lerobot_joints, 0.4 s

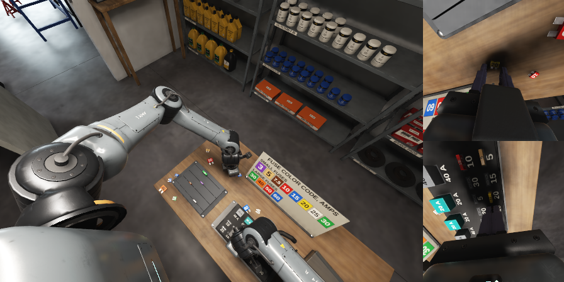R joints 61 10 -111 99 -67 -32 76, 273 -12 66, 0 1 -100, -98 -19 0, 4. L joints 57 41 -100 82 -46 -22 -77, 453 246 18, 13 -5 -99, 36 93 0, 31. Torso joints 738. Base. Camera 196 55 894, 27 40 -88, 84 -55 0
{"right_j1.pos": 61.3, "right_j2.pos": 10.5, "right_j3.pos": -111.1, "right_j4.pos": 98.8, "right_j5.pos": -67.3, "right_j6.pos": -31.8, "right_j7.pos": 75.9, "right_grip.pos": 4, "left_j1.pos": 56.8, "left_j2.pos": 41.0, "left_j3.pos": -100.5, "left_j4.pos": 82.3, "left_j5.pos": -45.5, "left_j6.pos": -21.7, "left_j7.pos": -77.0, "left_grip.pos": 33, "t1.pos": 738.3, "forward.pos": 0.0, "left.pos": 0.0, "turn_left.pos": 0.0}

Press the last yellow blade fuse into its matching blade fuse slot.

{"right_j1.pos": 60.3, "right_j2.pos": 10.0, "right_j3.pos": -112.0, "right_j4.pos": 96.7, "right_j5.pos": -65.9, "right_j6.pos": -32.4, "right_j7.pos": 74.4, "right_grip.pos": 0, "left_j1.pos": 56.7, "left_j2.pos": 41.0, "left_j3.pos": -100.5, "left_j4.pos": 82.1, "left_j5.pos": -45.3, "left_j6.pos": -21.7, "left_j7.pos": -77.2, "left_grip.pos": 33, "t1.pos": 736.6, "forward.pos": 0.0, "left.pos": 0.0, "turn_left.pos": 0.0}
